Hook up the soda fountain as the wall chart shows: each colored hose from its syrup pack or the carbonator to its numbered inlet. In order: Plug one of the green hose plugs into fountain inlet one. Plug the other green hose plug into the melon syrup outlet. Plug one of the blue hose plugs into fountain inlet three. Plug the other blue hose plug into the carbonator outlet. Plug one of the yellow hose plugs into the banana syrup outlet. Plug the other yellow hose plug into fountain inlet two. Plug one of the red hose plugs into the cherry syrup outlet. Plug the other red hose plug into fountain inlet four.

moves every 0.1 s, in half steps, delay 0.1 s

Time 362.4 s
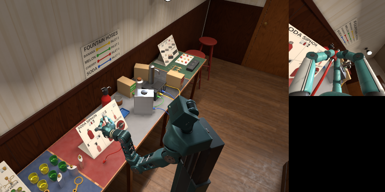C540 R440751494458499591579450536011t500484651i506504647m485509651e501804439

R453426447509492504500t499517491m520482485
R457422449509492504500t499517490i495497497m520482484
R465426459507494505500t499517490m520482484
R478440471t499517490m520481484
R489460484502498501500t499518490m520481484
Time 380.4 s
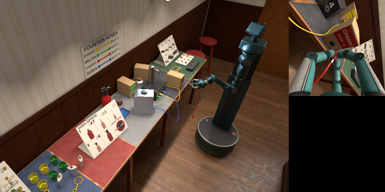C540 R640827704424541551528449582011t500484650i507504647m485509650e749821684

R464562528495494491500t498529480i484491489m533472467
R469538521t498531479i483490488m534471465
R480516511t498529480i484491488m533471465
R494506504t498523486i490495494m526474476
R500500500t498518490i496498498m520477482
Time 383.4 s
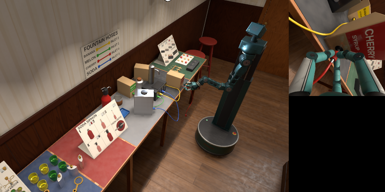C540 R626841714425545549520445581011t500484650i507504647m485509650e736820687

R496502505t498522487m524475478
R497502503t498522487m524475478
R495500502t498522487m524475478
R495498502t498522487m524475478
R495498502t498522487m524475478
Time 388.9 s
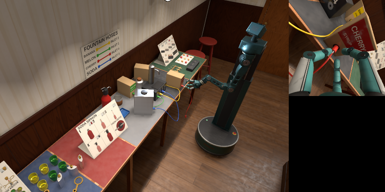C540 R631835711421545543524458588031t500476653i520512652m479512653e742821686

hold
hold
hold
hold
hold
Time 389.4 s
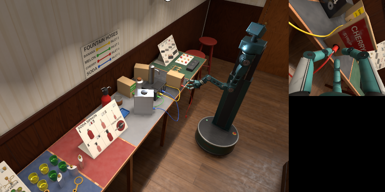C540 R631835711421545543524458588031t500476653i520512652m479512653e742821686

hold
hold
hold
hold
hold
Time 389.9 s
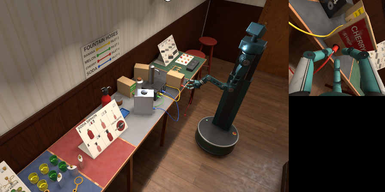C540 R631835711421545543524458588031t500476653i520512652m479512653e742821686

hold
hold
hold
hold
hold
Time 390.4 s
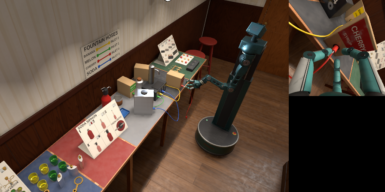C540 R631835711421545543524458588031t500476653i520512652m479512653e742821686

hold
hold
hold
hold
hold
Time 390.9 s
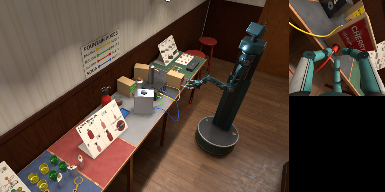C540 R631835711421545543524458588031t500476653i520512652m479512653e742821686

hold
hold
hold
hold
hold
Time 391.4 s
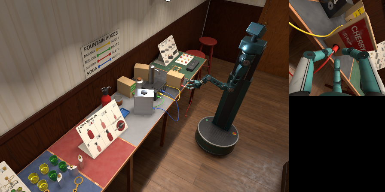C540 R631835711421545543524458588031t500476653i520512652m479512653e742821686

hold
hold
hold
hold
hold
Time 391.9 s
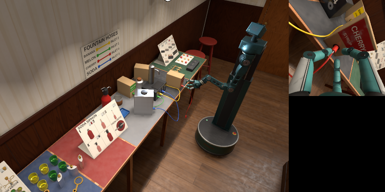C540 R631835711421545543524458588031t500476653i520512652m479512653e742821686

hold
hold
hold
hold
hold
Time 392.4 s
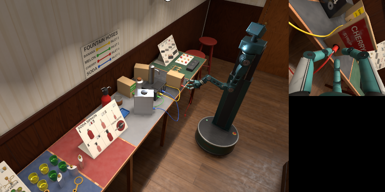C540 R631835711421545543524458588031t500476653i520512652m479512653e742821686

hold
hold
hold
hold
hold
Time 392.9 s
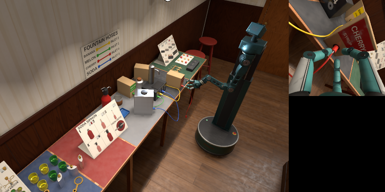C540 R631835711421545543524458588031t500476653i520512652m479512653e742821686

hold
hold
hold
R516490487506494496500t500499500i502501500m499501500
R532480477515486491500t500496500i504502500m497502500
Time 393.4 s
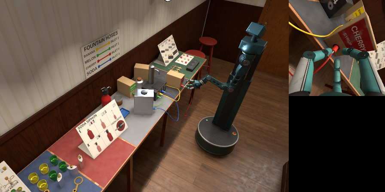C540 R631835711421545543524458588031t500476653i520512652m479512653e742821686

R542482468529474484500
R541488465541464476500
R534498467546458474500
R528504471548456475500
R525508474550456476500
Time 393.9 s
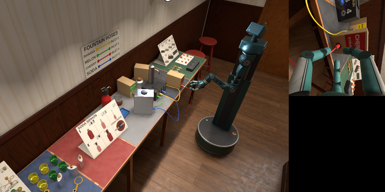C540 R641832703418546535495434575039t500472653i524514652m476514653e745821685

R523512473550458476500
R523514473550458476500
R523518471552458477500
R523522471551458478500
R523526471551460478500
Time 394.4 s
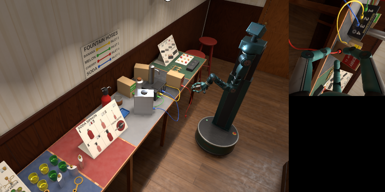C540 R647835696417550524456415528039t500472653i524514652m476514653e746821684

R523528473552460477500
R525530474552460477500
R524532475550460476500
R521532476551460474500
R518532479551458474500
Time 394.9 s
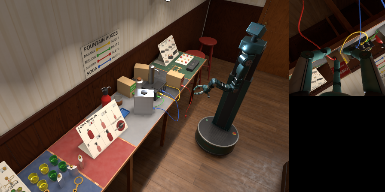C540 R653843688421558519439427469039t500472653i524514652m476514653e749821684

R516532483548458475500
R514532487548458475500
R513532490546456474500
R512532492547454472500
R511534494545454472500
